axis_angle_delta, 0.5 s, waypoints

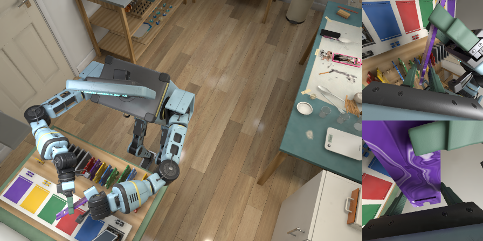R 673 -2 247, 75 43 -51, 22 56 80, 81. L 590 60 255, -22 -55 -80, -45 -67 59, 30. Base. Camera 726 548 1417, -47 -21 -86, -38 92 -1

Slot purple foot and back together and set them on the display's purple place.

right position: 1.7 -2.2 1.7; rotation: 0.39 0.76 -0.52 13.3; gripper: 7.1
left position: -2.5 1.9 1.4; rotation: 0.80 -0.06 0.59 10.2; gripper: 2.4
